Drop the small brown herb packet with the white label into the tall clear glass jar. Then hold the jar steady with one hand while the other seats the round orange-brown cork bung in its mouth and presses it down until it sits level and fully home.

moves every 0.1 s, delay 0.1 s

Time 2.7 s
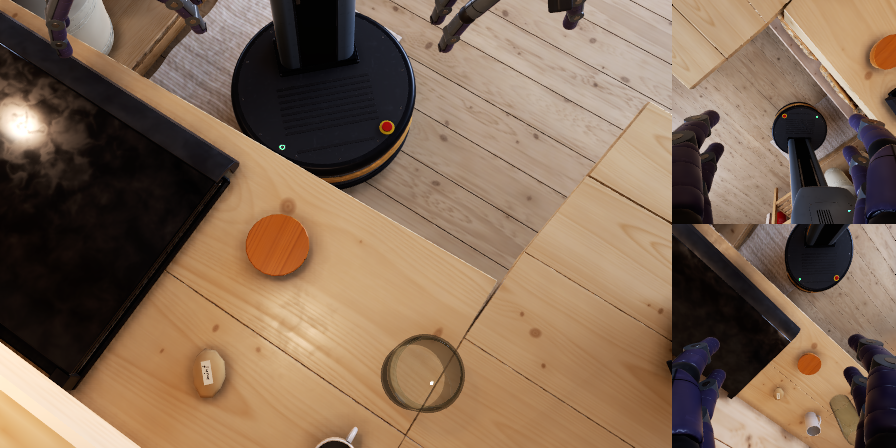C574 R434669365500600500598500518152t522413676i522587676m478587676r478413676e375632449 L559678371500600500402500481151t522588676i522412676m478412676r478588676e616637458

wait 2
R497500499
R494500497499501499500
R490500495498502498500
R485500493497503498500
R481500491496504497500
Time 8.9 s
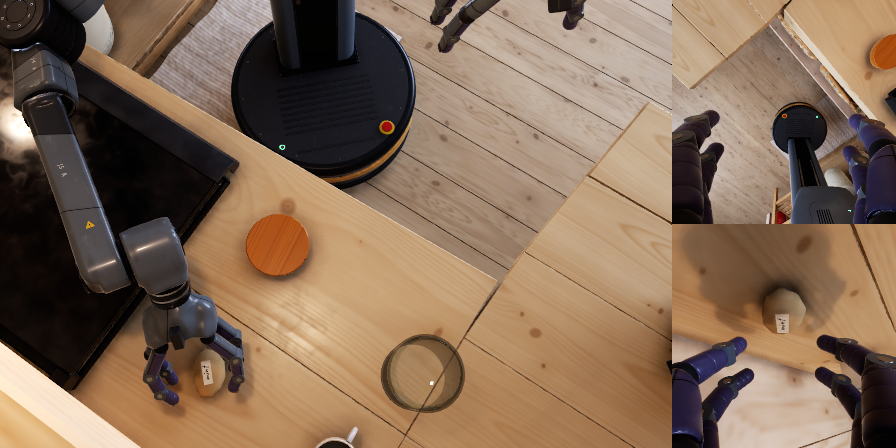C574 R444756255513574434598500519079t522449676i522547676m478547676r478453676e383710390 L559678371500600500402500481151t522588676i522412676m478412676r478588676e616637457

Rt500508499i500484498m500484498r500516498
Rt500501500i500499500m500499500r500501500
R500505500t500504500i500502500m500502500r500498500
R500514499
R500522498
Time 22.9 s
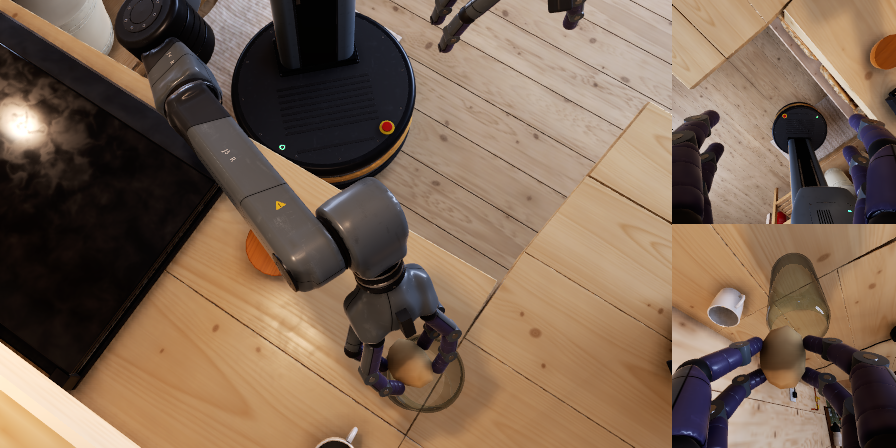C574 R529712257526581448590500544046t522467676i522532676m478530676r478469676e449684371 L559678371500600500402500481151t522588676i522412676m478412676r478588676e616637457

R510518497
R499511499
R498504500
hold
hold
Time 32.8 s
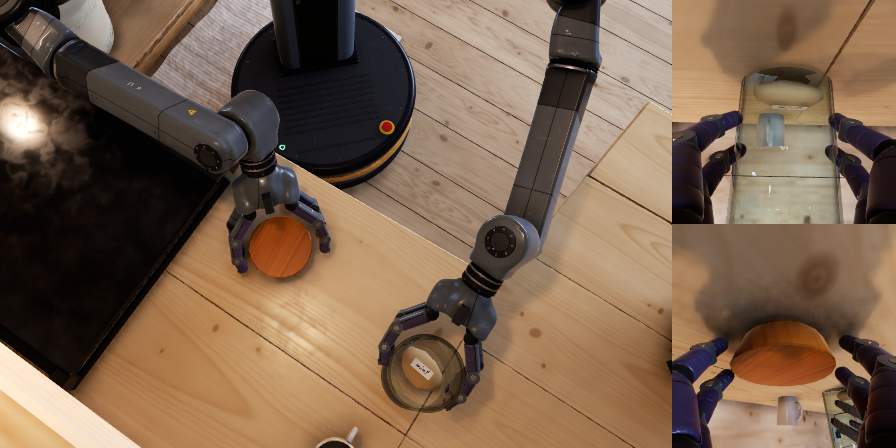C574 R475767313513582444597500523130t522426676i522575676m478574676r478426676e373707399 L534758257451550429582500443102t522563676i522441676m478442676r478564676e596699403

Rt500502500i500496500m500495500r500506500
Rt500502500i500496500m500495500r500506500
Rt500503500i500496500m500495500r500506500
Rt500503500i500496500m500494500r500506500
Rt500504500i500496500m500494500r500506500
Rt500504500i500495500m500494500r500506500
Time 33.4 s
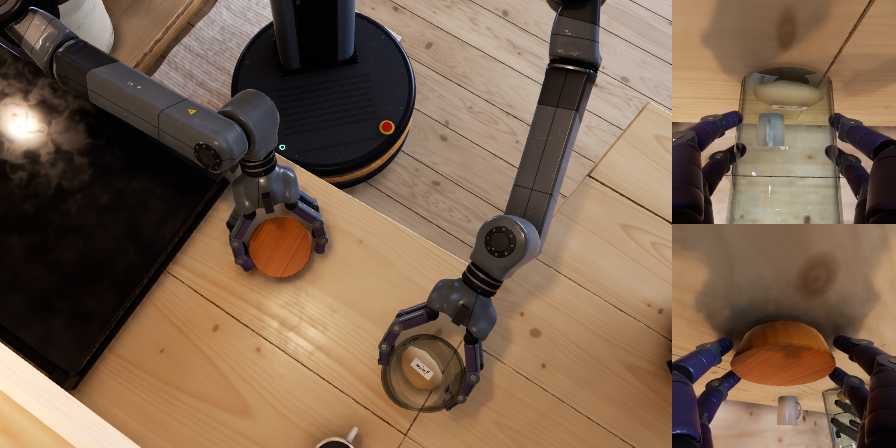C574 R475767313513582444597500523118t522431676i522568676m478565676r478437676e373707399 L534758257451550429582500443102t522563676i522441676m478442676r478564676e596699403

Rt500504500i500495500m500494500r500506500
Rt500504500i500495500m500499500r500501500
Rt500504500i500495500
Rt500504500i500495500
Rt500504500i500495500
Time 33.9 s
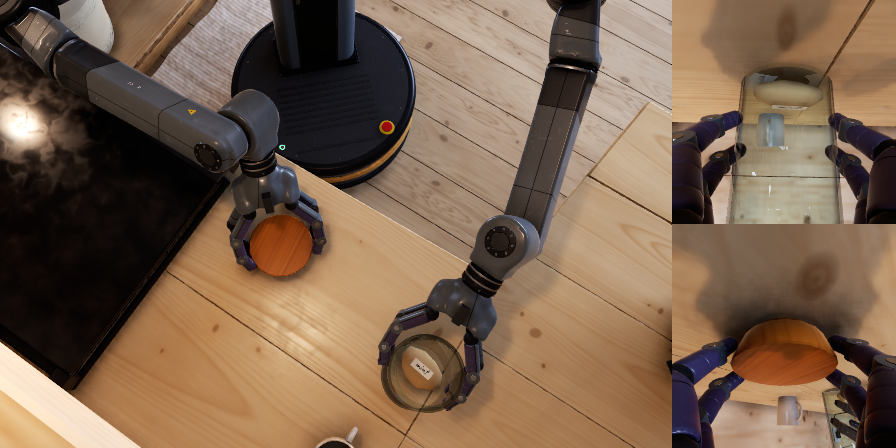C574 R475767313513582444597500523105t522437676i522560676m478562676r478439676e373707399 L534758257451550429582500443102t522563676i522441676m478442676r478564676e596699403

Rt500504500i500499500
Rt500504500i500501500
Rt500504500i500491500m500491501r500510501
Rt500517499i500469497m500470498r500530498
Rt500531496i500451491m500452492r500547492
R500498501t500536494i500447487m500448488r500554488
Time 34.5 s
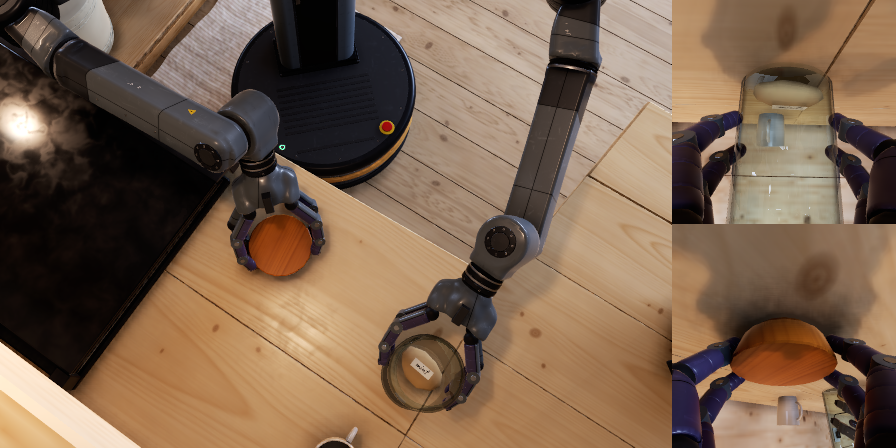C574 R475767313513582444597500523096t522442676i522556676m478557676r478441676e373707399 L534758257451550429582500443102t522563676i522441676m478442676r478564676e596699403

R500490501m500450489e498493500
R500478500i500448488
R501464499
R503454498500499500500
R507449495500498500500
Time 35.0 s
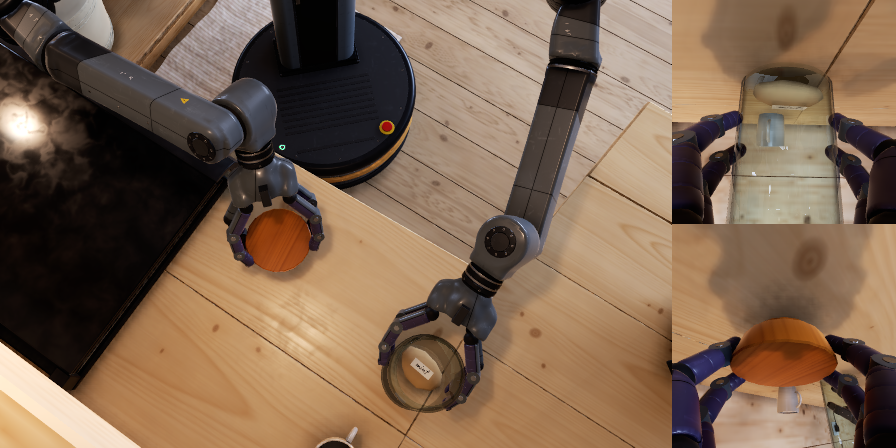C574 R476752313513582444597500523095t523443676i522556676m478557676r478442676e373703399 L534758257451550429582500443102t522563676i522441676m478442676r478564676e596699403

R511451491500497500500
R516453485500497500500
R521456481500497500500e522487479
R527462477500496500500
R531468473500496500500
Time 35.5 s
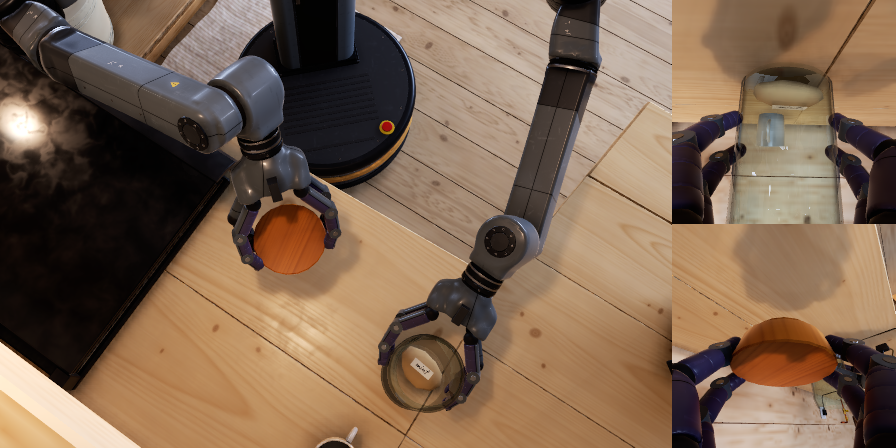C574 R486728304517582445596500530095t523443676i522556676m478557676r478442676e383697389 L534758257451550429582500443102t522563676i522441676m478442676r478564676e596699403

R533474470500496500500
R535478468499496500500
R536481468499496500500
R537482467499496500500
R537484467499496500500
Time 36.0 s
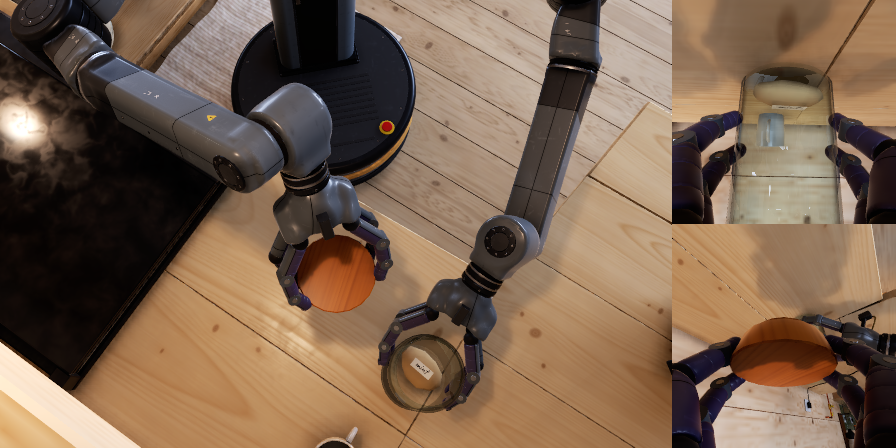C574 R505715286521583448593500537095t523443676i522556676m478557676r478442676e406692376 L534758257451550429582500443102t522563676i522441676m478442676r478564676e596699403

R537484467498497499500
R537486466498497499500
R538489466498497500500
R537498467499498500500
R533507471
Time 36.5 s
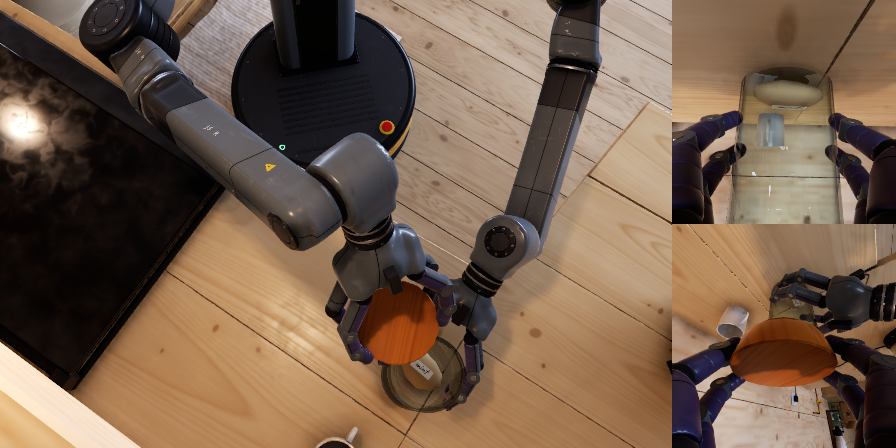C574 R525710268524583449590500543095t523443676i522556676m478557676r478442676e435686370 L534758257451550429582500443102t522563676i522441676m478442676r478564676e596699403

R521514481
R508516490
R500511496498500499500
hold
hold
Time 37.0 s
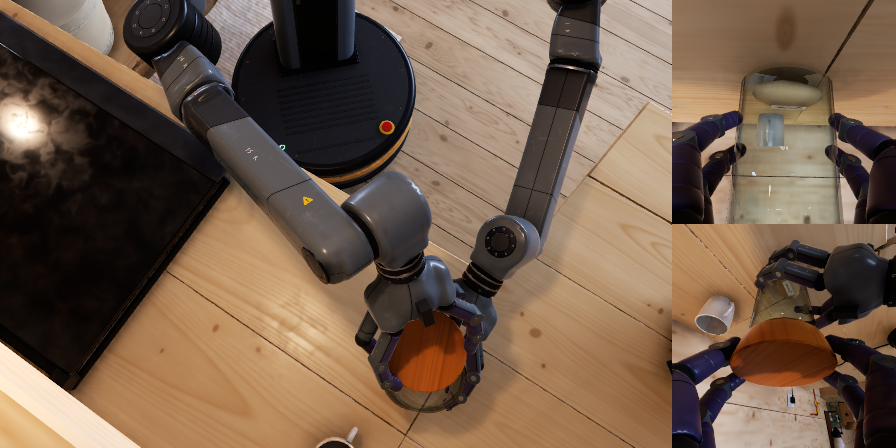C574 R531715262525582448590500543095t523443676i522556676m478557676r478442676e443687370 L534758257451550429582500443102t522563676i522441676m478442676r478564676e596699403

hold
R503501493
R506502486
R508504485
R508505487
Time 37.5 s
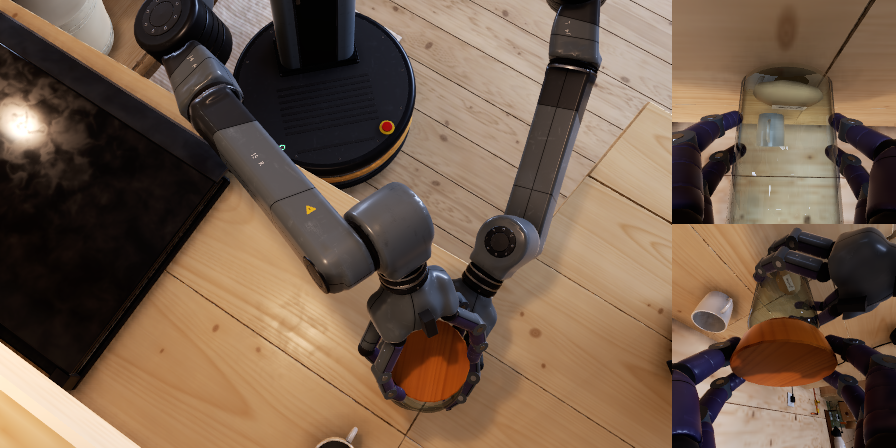C574 R533716257525582449590500543095t523443676i522556676m478557676r478442676e451686371 L534758257451550429582500443102t522563676i522441676m478442676r478564676e596699403

R504506492
R501507498
R499507500
R499507500
hold
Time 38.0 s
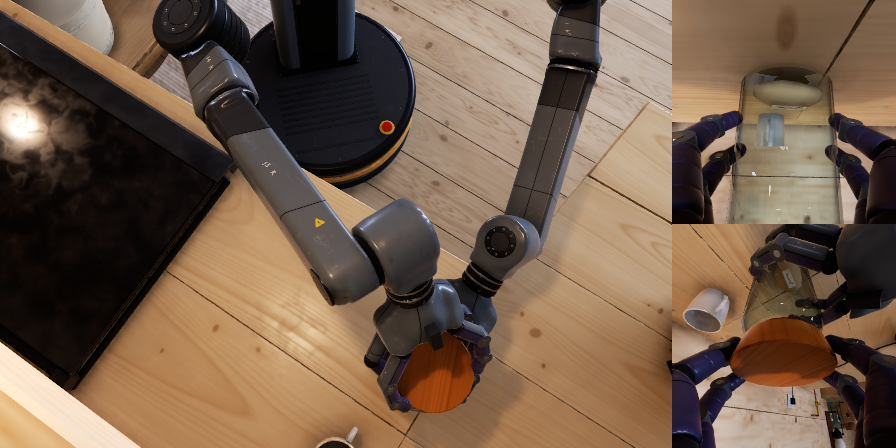C574 R534720255525582448590500543095t523443676i522556676m478557676r478442676e454687372 L534758257451550429582500443102t522563676i522441676m478442676r478564676e596699403

hold
hold
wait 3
R500502500t500518499i500472497m500474498r500528498
R500504500t500499500i500500501m500500501r500500501
Rt500499500i500501500m500501500r500499500
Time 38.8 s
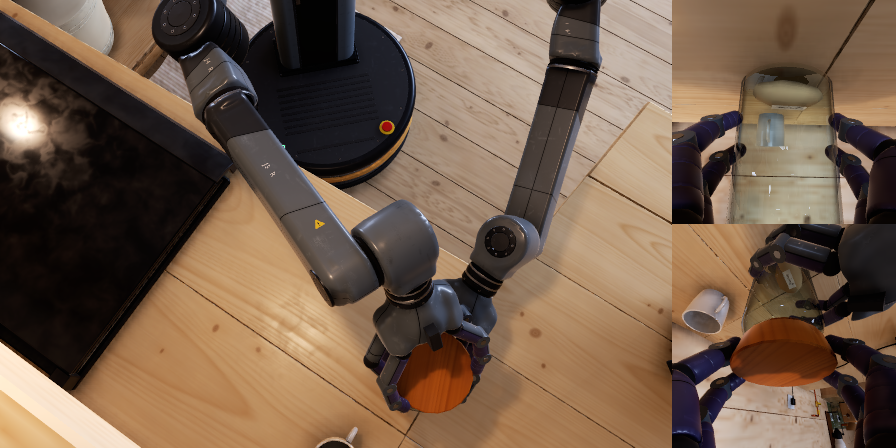C574 R534721255525582448590500543096t523442676i522557676m478557676r478442676e454687372 L534758257451550429582500443102t522563676i522441676m478442676r478564676e596699403

R500501501t500498500i500502500m500502500r500498500
Rt500497500i500503500m500503500r500497500
Rt500493500i500507500m500507500r500493500
Rt500488500i500513500m500513500r500488500
R500499500t500491500i500510500m500510500r500491500
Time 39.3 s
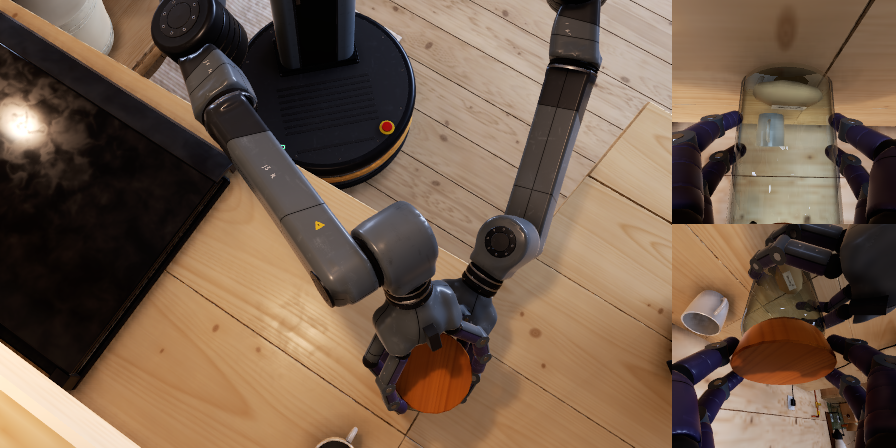C574 R534722255525582448590500543110t523435676i522564676m478564676r478435676e453688372 L534758257451550429582500443102t522563676i522441676m478442676r478564676e596699403

R500493500r500496500
R501486500499500500500m500501500
R501480501497500499500t499500500
R500477500495500498500
R500480499495500497500
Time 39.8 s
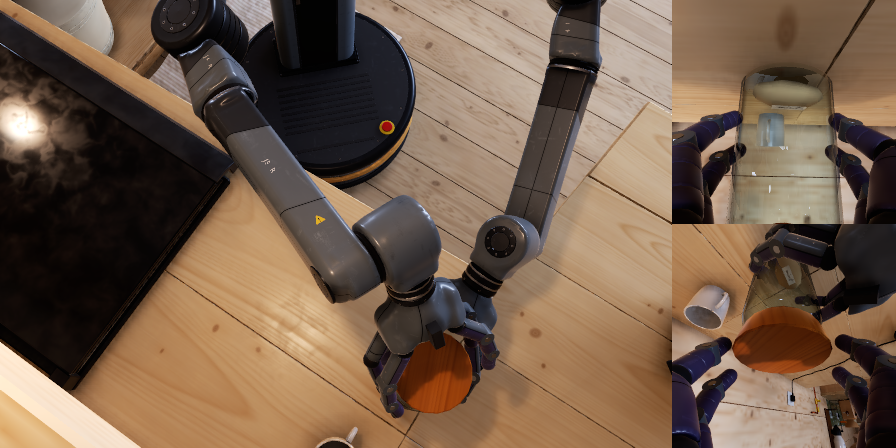C574 R534715255525580446590500543125t522428676i522571676m478572676r478428676e452685372 L534758257451550429582500443102t522563676i522441676m478442676r478564676e596699403

R500485499496500498500
R501492500
hold
hold
hold
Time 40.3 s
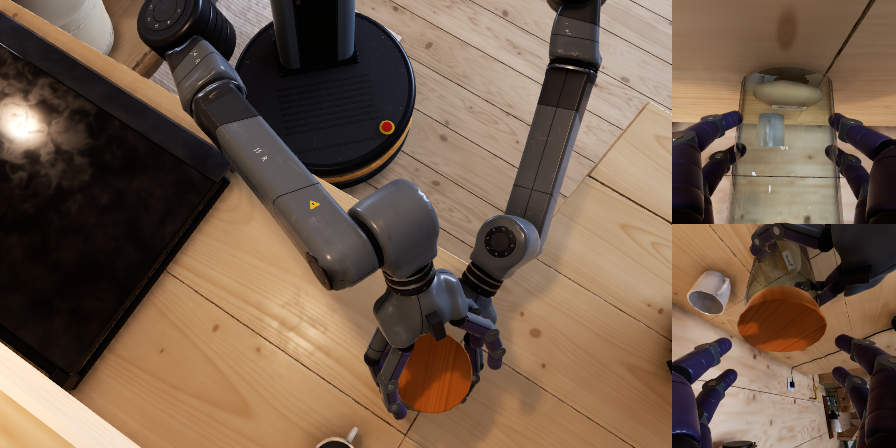C574 R535710255527577442590500543125t522428676i522571676m478572676r478428676e450684371 L534758257451550429582500443102t522563676i522441676m478442676r478564676e596699403

R500500499499500499500t500505500i500497500m500497500r500504500
Rt500513500i500489500m500489500r500511500
R500500499499500499500i500489500r500512500
R500500499498500499500t500508500i500489500m500489500r500512500
R500501499i500489500m500489500r500512500
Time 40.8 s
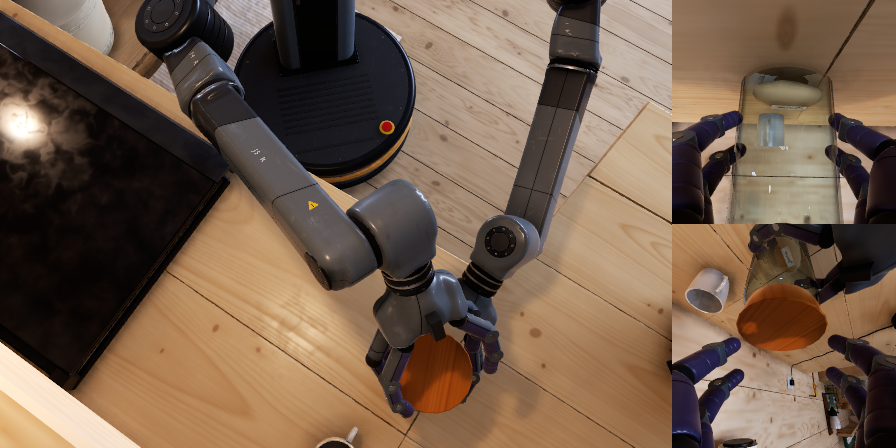C574 R535710254528575440590500543101t522441676i522560676m478561676r478441676e448685371 L534758257451550429582500443102t522563676i522441676m478442676r478564676e596699403

R501501499499500500500t500503500i500489500m500489500r500512500
R502501499498500499500t500505500i500489500m500489500r500511500
R501501499498500499500t500508500i500495500m500496500r500505500
R500501498498500499500t500509500i500495500m500495500r500504500
R500500498t500499500i500499500m500499500r500501500
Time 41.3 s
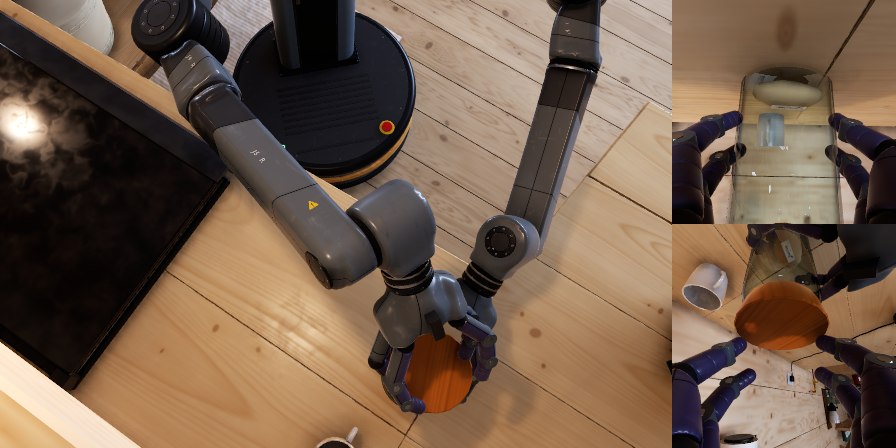C574 R535710253529573438590500543079t522450676i522547676m478548676r478454676e447686371 L534758257451550429582500443102t522563676i522441676m478442676r478564676e596699403

R500500499499500499500t500507499i500486498m500485498r500514498
R501500499498500499500t500504500i500498500m500497500r500501500
Rt500505500i500501500
R500500499
R500502499
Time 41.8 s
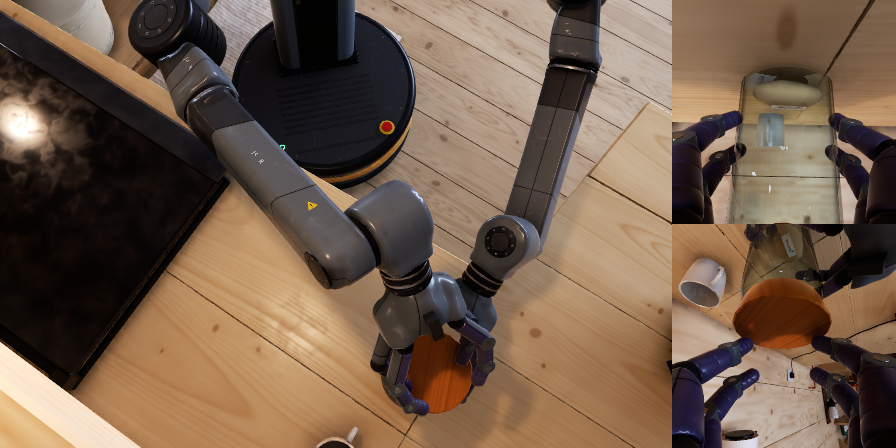C574 R535711252530571436590500543070t522455676i522544676m478543676r478456676e446687371 L534758257451550429582500443102t522563676i522441676m478442676r478564676e596699403

R501505500
R501507499
R500507499
R500507498
Ri500502501
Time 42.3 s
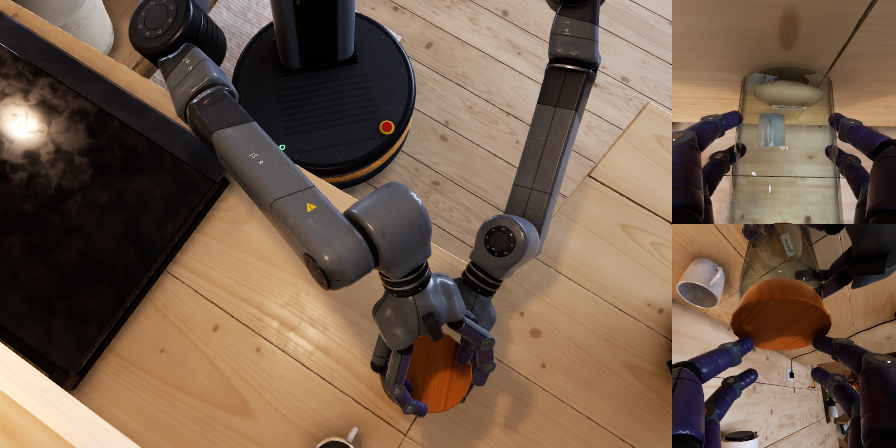C574 R535712252531571436590499543070t522455676i522543675m478544676r478456676e446688371 L533758257451550429582500443102t522563676i522441676m478442676r478564676e596699403

R501507498
Rt501501501i500502501
Rt501496501i500507501m500505500r500495500 Lt500473498i500541494m500540494r500459496
R500503498t501486501i500517501m500513500r500487500 Lt500491500i500514500m500514500r500486501
R501499498t501474500i500529500m500521500r500480500 Lt500501500i500499500m500499500r500501500
R501492499499500500500t500464497i500539497m500525500r500475500 Lt500502500i500498500m500498500r500502500
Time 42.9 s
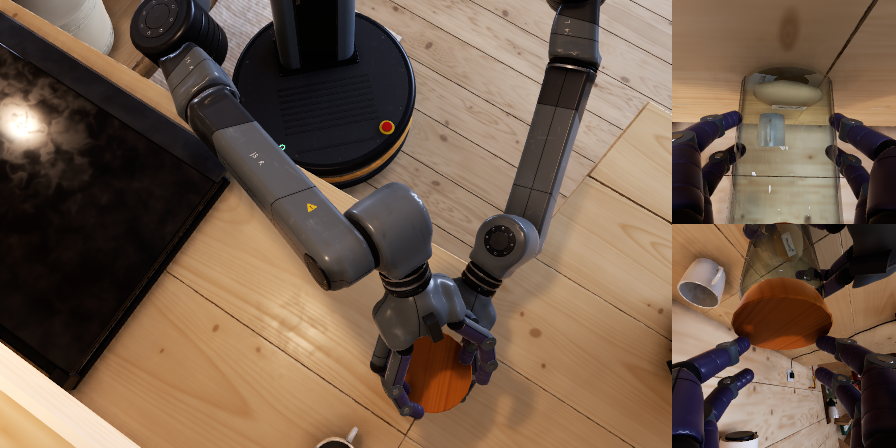C574 R535711252530571437590500543099t523441677i522558677m478556677r478444676e447687371 L534758257451550429582500443105t522564676i522439676m478440676r478565676e596699403

R500483501t500473498i500535496m500526500r500474500 Lt500503500i500498500m500498500r500503500
R496476503t499484500i500519499m500523499r500477499 L500500501t500504500i500497500m500497500r500504500
R494474505i500504501 Lt500510500i500488500m500487500r500511500
R490476507i500497502 Lt500512500i500481500m500480500r500519500
R488478509 Lt500518500i500479500m500478500r500516500
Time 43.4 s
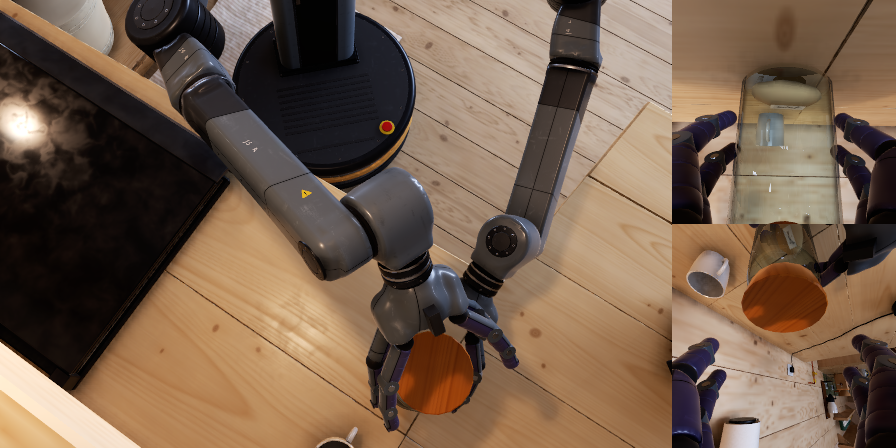C574 R533700254530570436590500543152t522412676i522589675m478587676r478413676e444683371 L534758257451550429582500443129t522575676i522426676m478426676r478579676e596699403

R484482512 Lt500515500
R482484513 L500499502t500506500r500502500
R480487515 L506498510t500501500
R480490516 L513495520
R480492516 L522490531
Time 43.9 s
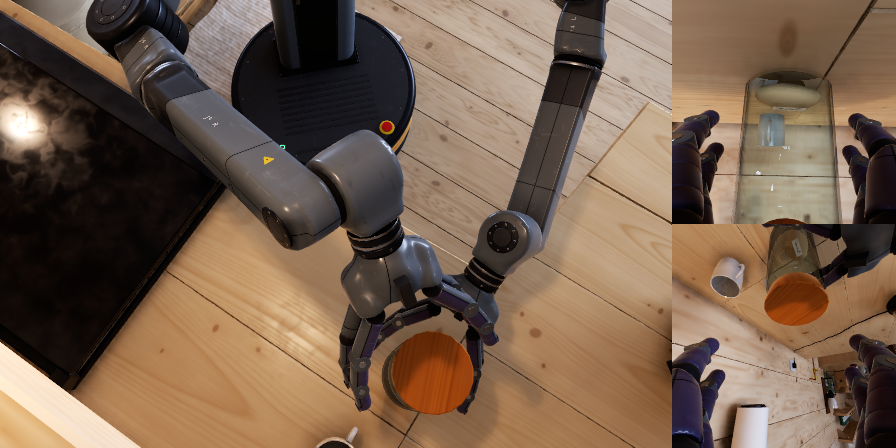C574 R523692261530570435591500542152t522412676i522588675m478588676r478413676e430682371 L537757261451550429582500443151t522588676i522412676m478412676r478587676e601697407

R482492516 L526486539
R483493514 L527480540
R485494511 L524475537
R489497507 L519477528
R492498505 L513484519
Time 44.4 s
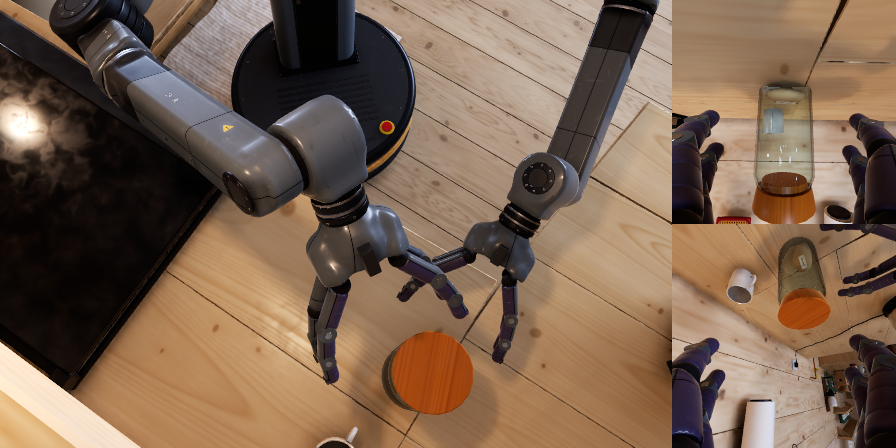C574 R515689268530570435590500543152t522412676i522588675m478588676r478413676e419683373 L550746280451550428583499444151t522588676i522412676m478412676r478587676e620686424

L506492509
hold
hold
hold
hold
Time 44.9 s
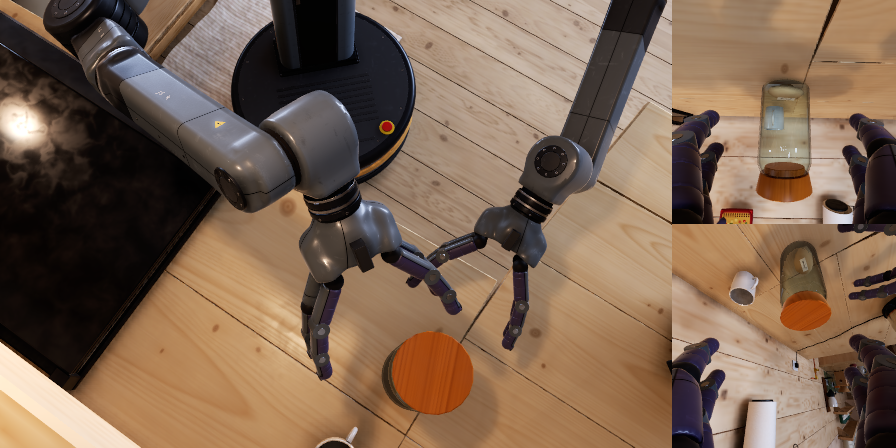C574 R514689268530570436590500543152t522412676i522588675m478588676r478413676e418683373 L551744282451550429582500443151t522588676i522412676m478412676r478587676e621684426

hold
hold
hold
hold
hold
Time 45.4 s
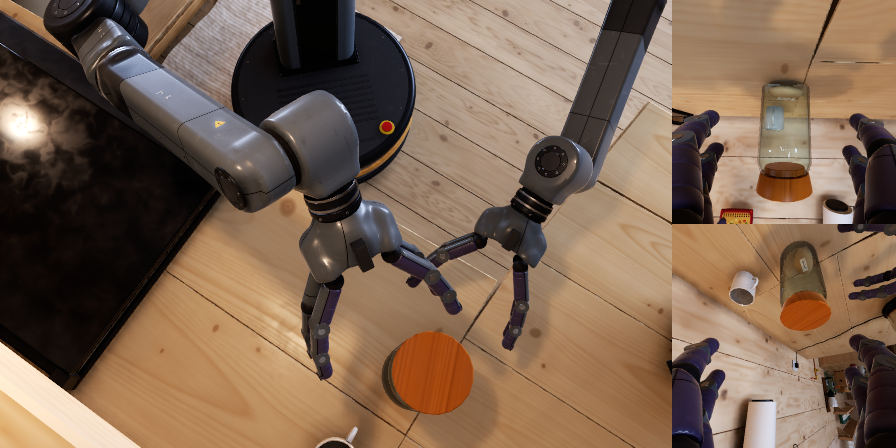C574 R514688268530570436590500543152t522412676i522588675m478588676r478413676e418683373 L551744282451550429582500443151t522588676i522412676m478412676r478587676e621684426

hold
hold
hold
hold
hold
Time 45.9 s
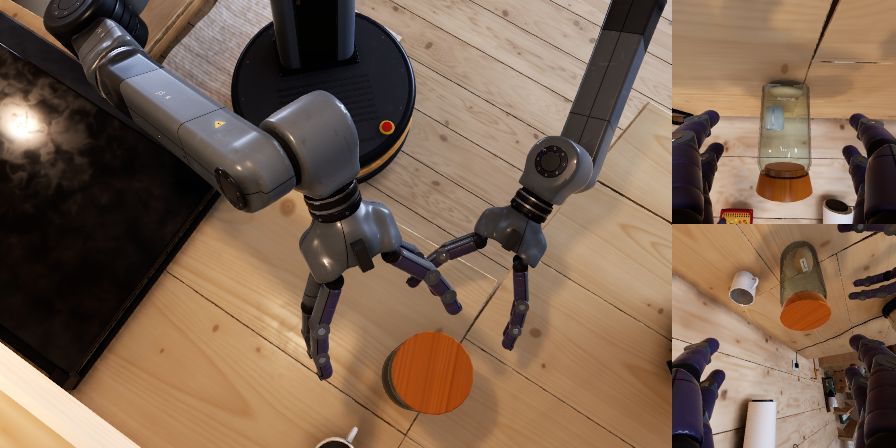C574 R514688269530570436590500543152t522412676i522588675m478588676r478413676e418683373 L551744282451550429582500443151t522588676i522412676m478412676r478587676e621684426

done
